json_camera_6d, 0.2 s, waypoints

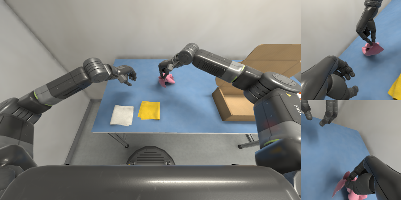R 83 -147 638, 0 55 84, -72 -58 38, 0, tips 15 41 125, 16 54 126, 6 45 63, -10 43 56, -22 42 51. L -106 -106 577, 18 44 88, -48 82 -31, 22, tips 15 -28 124, 21 -66 125, 4 -65 125, -13 -65 122, -28 -68 109. Base. Head 0 54. Camera 1375, 0 -55 -83
{"right": {"position": [0.083, -0.147, 0.638], "rotation": [-0.696, 0.601, -0.393, -0.718, -0.581, 0.382], "gripper": 0.000, "thumb": [0.015, 0.041, 0.125], "index": [0.016, 0.054, 0.126], "middle": [0.006, 0.045, 0.063], "ring": [-0.010, 0.043, 0.056], "little": [-0.022, 0.042, 0.051]}, "left": {"position": [-0.106, -0.106, 0.577], "rotation": [0.861, 0.364, -0.357, -0.476, 0.823, -0.310], "gripper": 0.022, "thumb": [0.015, -0.028, 0.124], "index": [0.021, -0.066, 0.125], "middle": [0.004, -0.065, 0.125], "ring": [-0.013, -0.065, 0.122], "little": [-0.028, -0.068, 0.109]}, "base": [0.000, 0.000, 0.000], "head": [0.000, 0.948]}

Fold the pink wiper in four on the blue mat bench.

{"right": {"position": [0.082, -0.165, 0.601], "rotation": [-0.696, 0.601, -0.393, -0.717, -0.613, 0.333], "gripper": 0.000, "thumb": [0.022, 0.085, 0.099], "index": [0.026, 0.010, 0.097], "middle": [0.006, 0.044, 0.063], "ring": [-0.010, 0.044, 0.055], "little": [-0.022, 0.042, 0.051]}, "left": {"position": [-0.106, -0.106, 0.577], "rotation": [0.861, 0.364, -0.356, -0.476, 0.824, -0.308], "gripper": 0.022, "thumb": [0.015, -0.028, 0.124], "index": [0.021, -0.066, 0.126], "middle": [0.004, -0.066, 0.125], "ring": [-0.013, -0.065, 0.122], "little": [-0.028, -0.067, 0.110]}, "base": [0.000, 0.000, 0.000], "head": [0.000, 0.946]}
